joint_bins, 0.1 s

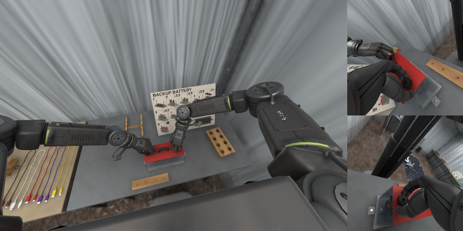R joints 77 32 -115 92 119 -60 -103, 374 -93 146, 0 0 -100, -84 54 0, 29, tips 12 18 105, 20 60 105, 5 60 105, -8 34 53, -18 34 48. L joints 85 38 -130 108 103 -20 -49, 372 80 143, 1 1 -100, 15 99 2, 29, tips 12 -18 105, 20 -60 105, 6 -60 106, -8 -34 55, -18 -33 48. Torso joints 871. Base. Camera 128 -13 753, 59 -12 -80, -19 -98 0

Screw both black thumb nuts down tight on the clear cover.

131 121 123 124 129 120 115 91 128 128 128 128 128 128 128 128 128 128 128 128 128 128 128 109 141 152 135 86 111 169 92 128 128 128 128 128 128 128 128 128 128 128 128 128 128 128 128 128 128 128
